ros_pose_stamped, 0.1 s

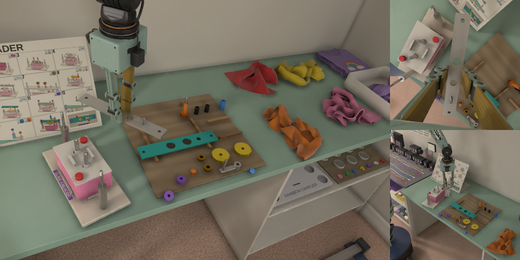R 683 82 198, 2 0 -100, 100 -6 2, 35. Base. Camera 78 -310 780, 72 20 -66, 39 -91 14
pose: {position: {x: 0.6832, y: 0.0822, z: 0.1977}, orientation: {x: 0.728, y: 0.685, z: 0.009, w: 0.009}}
gripper: {position: 0.0353}
base: {forward: 0.0000, left: 0.0000, turn_left: 0.000}

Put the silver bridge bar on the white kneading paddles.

pose: {position: {x: 0.6201, y: 0.1045, z: 0.2066}, orientation: {x: 0.807, y: 0.590, z: 0.001, w: -0.001}}
gripper: {position: 0.0000}
base: {forward: 0.0000, left: 0.0001, turn_left: 0.000}
